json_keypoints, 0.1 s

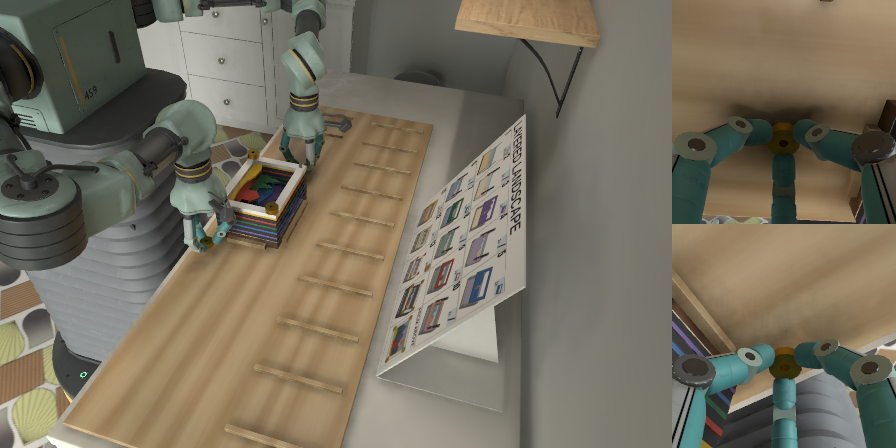R 369 -151 862, 0 -1 -100, -87 -50 0, 18, tips 0 -17 146, 15 8 146, -15 9 147. L 462 144 858, 0 0 -100, 56 -83 0, 19, tips 0 16 147, 15 -10 146, -16 -9 146. Base. Camera 770 -735 1499, -19 73 -66, 96 28 3
{"right": {"points": [369.1, -150.5, 982.0, 385.6, -141.7, 861.9, 352.3, -160.8, 862.1], "thumb": [0.0, -16.5, 146.2], "index": [15.4, 8.3, 146.3], "middle": [-15.0, 9.0, 146.5]}, "left": {"points": [462.4, 143.9, 977.9, 473.4, 127.7, 857.9, 451.4, 160.2, 857.9], "thumb": [0.0, 16.3, 146.6], "index": [15.1, -9.7, 146.3], "middle": [-16.0, -9.4, 146.3]}, "base": [0.0, 0.0, 0.000]}

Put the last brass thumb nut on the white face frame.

{"right": {"points": [369.4, -146.5, 1037.8, 378.1, -139.2, 917.8, 360.4, -155.3, 917.9], "thumb": [0.0, -5.4, 141.1], "index": [1.9, 1.2, 139.1], "middle": [-0.8, 1.0, 139.2]}, "left": {"points": [465.4, 130.5, 1009.7, 475.8, 124.4, 889.7, 454.6, 136.6, 889.7], "thumb": [0.0, 7.9, 142.6], "index": [5.7, -3.8, 141.8], "middle": [-7.2, -3.8, 141.8]}}
